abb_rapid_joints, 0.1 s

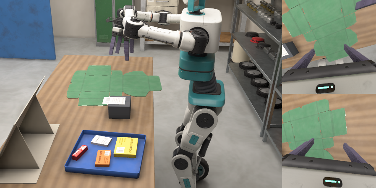R joints 74 44 -65 78 -97 85 -144, 587 -243 134, 16 25 -95, -7 -96 -26, 128. L joints 100 6 -89 84 -81 93 -102, 439 -33 203, 0 0 -100, 0 -100 0, 128. Torso joints 385. Base. Camera 58 1769 868, 15 -88 -45, -98 -18 2
T_ROB_R: MoveAbsJ [73.8,43.6,-65.2,78.2,-97.0,84.8,-143.8], vmax, fine, tool0;
T_ROB_R: g_MoveTo 128.0;
T_ROB_L: MoveAbsJ [99.6,6.3,-88.8,83.7,-80.7,93.3,-102.3], vmax, fine, tool0;
T_ROB_L: g_MoveTo 128.0;
Set_torso [384.9];
Set_base [0.0,0.0,0.0];

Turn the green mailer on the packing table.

T_ROB_R: MoveAbsJ [77.4,40.4,-69.5,77.1,-99.0,83.9,-143.7], vmax, fine, tool0;
Set_base [-0.1,0.0,0.0];
